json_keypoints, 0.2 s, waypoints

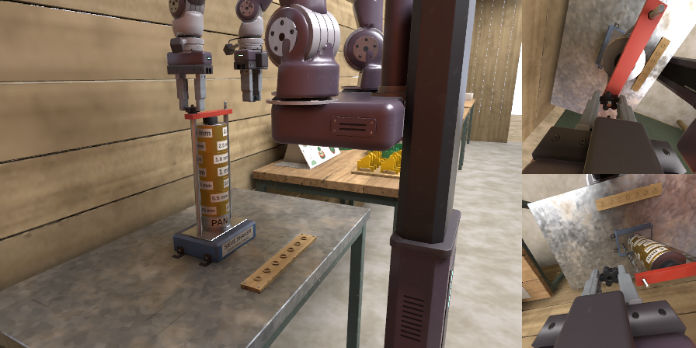R 338 -83 1160, -1 0 -100, 3 100 0, 33. L 383 118 1149, 1 0 -100, -97 -24 -1, 33. Base. Camera -234 829 1210, 50 -83 -24, -86 -51 -2
{"right": {"points": [339.2, -82.9, 1280.0, 337.4, -109.4, 1160.1, 339.0, -56.6, 1160.0]}, "left": {"points": [381.8, 118.0, 1268.6, 356.8, 111.7, 1148.4, 408.2, 124.2, 1148.7]}, "base": [0.0, 0.0, 0.000]}

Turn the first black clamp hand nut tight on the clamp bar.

{"right": {"points": [338.4, -82.7, 1280.2, 337.0, -104.1, 1160.3, 338.3, -61.7, 1160.2]}, "left": {"points": [380.1, 118.7, 1269.2, 359.2, 124.7, 1149.4, 399.6, 113.6, 1149.1]}, "base": [0.0, 0.1, 0.000]}
